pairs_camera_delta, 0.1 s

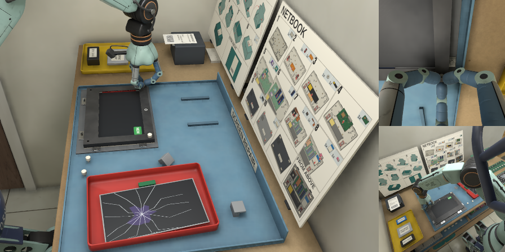R -147 -131 1124, -5 76 65, 34 -60 73, 6, tips 0 -11 132, 9 5 132, -10 5 132. Base. Camera 662, 6 -77 -64

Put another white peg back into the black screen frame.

position x=+0 y=+3 z=+3 grip=+6 thumb thumb_x=+0 thumb_y=+21 thumb_z=-19 index index_x=-25 index_y=-15 index_z=-29 middle middle_x=+25 middle_y=-15 middle_z=-28 | base forward=+0 left=+0 turn_left=+0.0
